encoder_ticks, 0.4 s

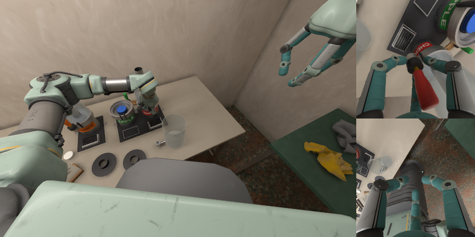R joints 126 50 -86 109 -113 142 -25, 383 -252 1353, 0 0 -100, -82 -58 0, 32, tips 0 -24 147, 21 12 146, -21 12 146. L joints 81 37 -95 104 -151 103 133, 543 214 1002, 27 18 -95, -10 98 16, 40, tips 0 28 146, 24 -16 146, -24 -13 147. Torso joints 501. Base. Camera 100 7 1527, 58 6 -81, 10 -100 0
3477,2612,1066,3286,767,3668,1762,32,0,-24,147,21,12,146,-21,12,146,2969,2473,963,3234,332,3224,3556,40,0,28,146,24,-16,146,-24,-13,147,501,0,0,2048

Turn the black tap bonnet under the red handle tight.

3478,2612,1067,3287,768,3669,1763,32,0,-24,147,21,12,147,-20,13,146,2958,2397,994,3117,310,3391,3802,42,0,29,147,25,-16,146,-25,-15,147,501,0,0,2048
